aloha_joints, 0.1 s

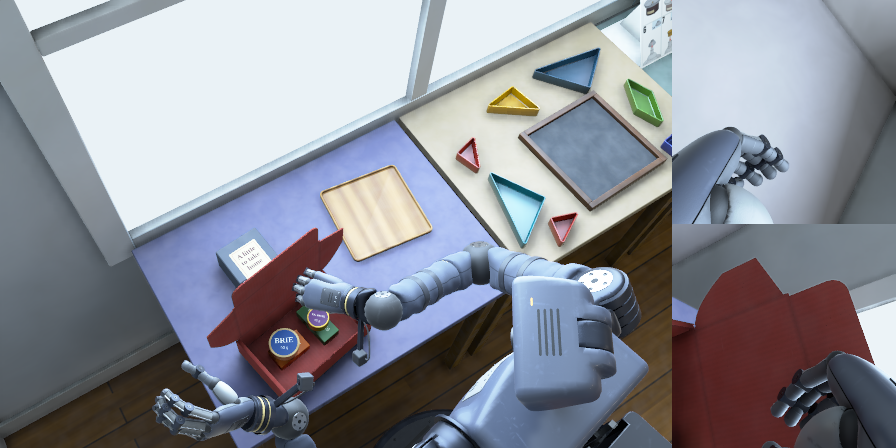R joints 46 5 -67 111 -3 -90 24, 507 80 232, 48 -22 -85, 72 65 24, 21, tips 15 28 124, 21 64 125, 4 64 126, -13 65 122, -28 67 109. L joints -3 32 5 135 104 59 -44, 447 421 507, 91 25 34, 41 -69 -59, 67, tips 15 -7 125, 21 -88 126, 4 -90 125, -12 -90 122, -27 -91 109. Torso joints 736. Base. Camera 63 472 1603, 34 -35 -87, -68 -74 3
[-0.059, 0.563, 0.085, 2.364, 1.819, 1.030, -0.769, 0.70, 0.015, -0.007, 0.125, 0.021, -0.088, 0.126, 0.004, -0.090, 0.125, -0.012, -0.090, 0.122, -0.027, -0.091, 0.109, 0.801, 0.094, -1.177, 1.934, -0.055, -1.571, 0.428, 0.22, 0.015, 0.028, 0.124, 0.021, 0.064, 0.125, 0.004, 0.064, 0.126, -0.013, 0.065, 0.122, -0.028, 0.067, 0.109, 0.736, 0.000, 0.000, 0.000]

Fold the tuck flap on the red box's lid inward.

[-0.196, 0.660, 0.163, 2.336, 1.753, 0.927, -0.622, 0.73, 0.015, -0.004, 0.125, 0.021, -0.089, 0.126, 0.004, -0.090, 0.125, -0.012, -0.090, 0.122, -0.028, -0.092, 0.108, 0.840, 0.023, -1.110, 1.954, -0.075, -1.685, 0.509, 0.18, 0.015, 0.029, 0.124, 0.020, 0.064, 0.125, 0.004, 0.064, 0.125, -0.013, 0.065, 0.122, -0.028, 0.068, 0.109, 0.736, 0.000, 0.000, 0.000]
